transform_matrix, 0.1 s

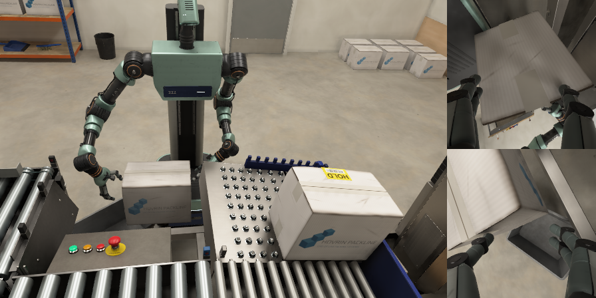R 333 -367 496, -19 38 -90, 87 -37 -34, 92, tips 0 -55 146, 12 54 147, -12 54 146. L 254 35 484, 13 -76 -64, 87 -22 44, 126, tips 0 72 147, 12 -74 147, -12 -74 147. Camera 1452 -63 1613, -77 15 -62, 14 99 7
right matrix: 0.461 0.867 -0.191 0.333 0.847 -0.366 0.385 -0.367 0.263 -0.339 -0.903 0.496; gripper: 0.092; thumb: 0.000 -0.055 0.146; index: 0.012 0.054 0.147; middle: -0.012 0.054 0.146
left matrix: 0.471 0.872 0.135 0.254 0.617 -0.217 -0.757 0.035 -0.630 0.440 -0.640 0.484; gripper: 0.126; thumb: 0.000 0.072 0.147; index: 0.012 -0.074 0.147; middle: -0.012 -0.074 0.147

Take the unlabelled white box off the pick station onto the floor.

right matrix: 0.496 0.855 -0.149 0.323 0.816 -0.401 0.417 -0.351 0.296 -0.328 -0.897 0.507; gripper: 0.111; thumb: 0.000 -0.073 0.142; middle: -0.012 0.054 0.147
left matrix: 0.523 0.851 0.045 0.234 0.569 -0.310 -0.762 0.026 -0.635 0.424 -0.646 0.491; gripper: 0.113; thumb: 0.000 0.058 0.151
